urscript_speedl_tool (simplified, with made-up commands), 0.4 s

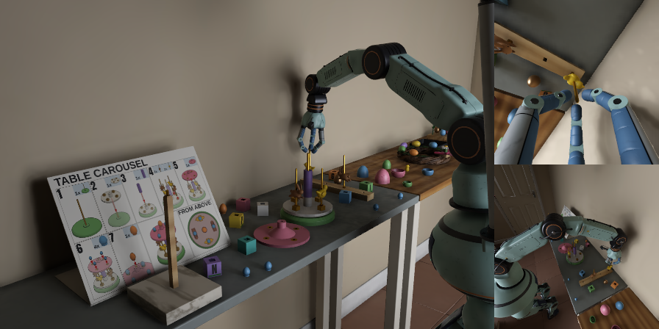R 235 408 1716, -9 99 9, -71 -12 70, 19, tips 0 -17 146, 15 9 146, -15 9 147. Base. Camera 1354, -1 26 97, 100 2 0

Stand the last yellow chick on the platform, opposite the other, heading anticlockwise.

speedl(in_tool([0.001, -0.002, 0.019, 0.00, 0.00, 0.00]), a=5)
rq_move(226)
set_thumb([0.000, 0.006, 0.000])
set_index([-0.005, -0.003, 0.000])
set_middle([0.006, -0.004, 0.000])
set_base([0.000, 0.000, 0.000])
